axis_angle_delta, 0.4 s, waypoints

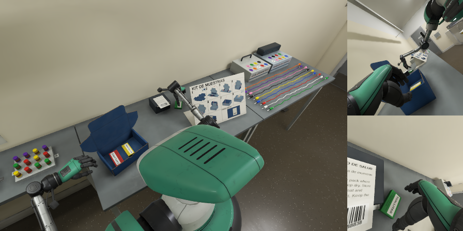R 600 -552 866, -20 -17 -96, 63 -77 0, 95, tips 15 -9 124, 21 100 126, 4 103 126, -13 104 122, -28 102 103. L 488 164 931, 0 -67 -74, 2 74 -67, 26, tips 15 -26 124, 21 -67 125, 4 -67 125, -13 -68 122, -27 -70 109. Base. Camera -56 194 1752, 47 -50 -73, -70 -71 3

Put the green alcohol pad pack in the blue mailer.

right position: 0.8 0.2 -5.7; rotation: -0.08 0.24 -0.97 1.7; gripper: 9.5; thumb: 0.0 0.0 0.0; index: 0.0 0.3 -0.1; middle: 0.0 0.0 0.0; ring: 0.0 -0.1 0.0; little: 0.0 0.0 0.0
left position: 0.0 0.0 0.0; gripper: 2.5; thumb: 0.0 0.0 0.0; index: 0.0 -0.1 0.0; middle: 0.0 0.0 0.0; ring: 0.0 0.0 0.0; little: 0.0 0.0 0.0
base: 0.0 0.0 0.0
